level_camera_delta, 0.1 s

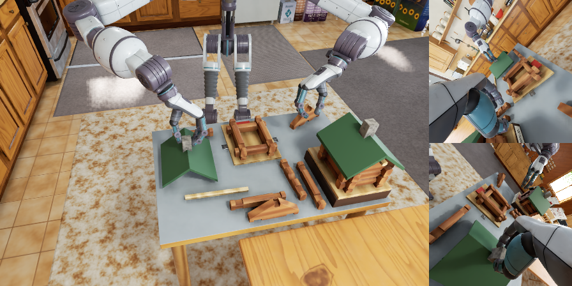R -97 683 729, -11 94 -32, 98 16 12, 26, tips 21 35 152, 30 82 155, 6 82 154. L 350 650 840, 4 94 -34, 95 6 29, 36, tips 21 -30 153, 29 -86 154, 5 -86 154. Base. Camera 823, 0 69 72, 100 0 0

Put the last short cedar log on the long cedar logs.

R500514493500502500485t503528491i499480493m501489496 L500500500500500500501t500500500 B500500500
